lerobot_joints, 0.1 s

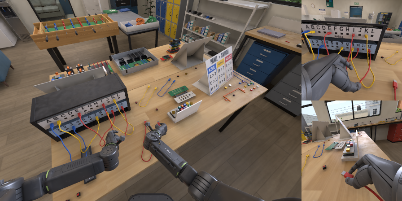R joints 15 -1 -46 67 -49 -69 152, 540 -54 47, 71 21 -67, 27 -96 -1, 4, tips 13 28 104, 13 51 105, 6 37 53, -8 34 48, -18 34 44. L joints 15 46 -67 116 156 74 -31, 438 174 112, 56 -38 -73, -56 -83 0, 25, tips 12 -13 105, 12 -65 105, 6 -37 62, -9 -33 56, -18 -33 50. Torso joints 925. Base. Head 0 48. Camera 133 2 743, 67 0 -75, 0 -100 0
{"right_j1.pos": 15.0, "right_j2.pos": -0.6, "right_j3.pos": -45.8, "right_j4.pos": 67.3, "right_j5.pos": -48.9, "right_j6.pos": -68.8, "right_j7.pos": 152.2, "right_grip.pos": 5, "right_thumb_x.pos": 12.6, "right_thumb_y.pos": 27.7, "right_thumb_z.pos": 103.9, "right_index_x.pos": 13.4, "right_index_y.pos": 50.5, "right_index_z.pos": 105.0, "right_middle_x.pos": 5.8, "right_middle_y.pos": 37.4, "right_middle_z.pos": 53.3, "right_ring_x.pos": -8.1, "right_ring_y.pos": 34.4, "right_ring_z.pos": 47.7, "right_little_x.pos": -18.1, "right_little_y.pos": 34.4, "right_little_z.pos": 43.6, "left_j1.pos": 14.9, "left_j2.pos": 46.1, "left_j3.pos": -66.5, "left_j4.pos": 116.1, "left_j5.pos": 155.9, "left_j6.pos": 74.3, "left_j7.pos": -30.9, "left_grip.pos": 31, "left_thumb_x.pos": 12.4, "left_thumb_y.pos": -13.2, "left_thumb_z.pos": 104.7, "left_index_x.pos": 12.2, "left_index_y.pos": -65.5, "left_index_z.pos": 105.2, "left_middle_x.pos": 5.6, "left_middle_y.pos": -36.7, "left_middle_z.pos": 62.0, "left_ring_x.pos": -8.6, "left_ring_y.pos": -33.4, "left_ring_z.pos": 55.7, "left_little_x.pos": -18.0, "left_little_y.pos": -32.8, "left_little_z.pos": 50.0, "t1.pos": 924.5, "forward.pos": 0.0, "left.pos": 0.0, "turn_left.pos": 0.0, "pan.pos": 0.0, "tilt.pos": 48.1}

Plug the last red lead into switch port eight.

{"right_j1.pos": 10.8, "right_j2.pos": 7.9, "right_j3.pos": -45.4, "right_j4.pos": 81.8, "right_j5.pos": -43.7, "right_j6.pos": -66.6, "right_j7.pos": 143.5, "right_grip.pos": 0, "right_thumb_x.pos": 14.3, "right_thumb_y.pos": 38.1, "right_thumb_z.pos": 101.0, "right_index_x.pos": 15.0, "right_index_y.pos": 39.9, "right_index_z.pos": 101.3, "right_middle_x.pos": 5.8, "right_middle_y.pos": 37.5, "right_middle_z.pos": 52.3, "right_ring_x.pos": -8.1, "right_ring_y.pos": 34.5, "right_ring_z.pos": 47.4, "right_little_x.pos": -18.1, "right_little_y.pos": 35.4, "right_little_z.pos": 42.6, "left_j1.pos": 12.1, "left_j2.pos": 28.0, "left_j3.pos": -57.9, "left_j4.pos": 101.2, "left_j5.pos": 149.0, "left_j6.pos": 73.2, "left_j7.pos": -35.5, "left_grip.pos": 25, "left_thumb_x.pos": 13.3, "left_thumb_y.pos": -19.2, "left_thumb_z.pos": 103.7, "left_index_x.pos": 13.2, "left_index_y.pos": -59.5, "left_index_z.pos": 104.2, "left_middle_x.pos": 5.5, "left_middle_y.pos": -36.7, "left_middle_z.pos": 61.0, "left_ring_x.pos": -8.6, "left_ring_y.pos": -34.4, "left_ring_z.pos": 53.7, "left_little_x.pos": -18.0, "left_little_y.pos": -32.8, "left_little_z.pos": 49.0, "t1.pos": 924.4, "forward.pos": -0.1, "left.pos": 0.1, "turn_left.pos": 0.0, "pan.pos": -0.1, "tilt.pos": 48.1}
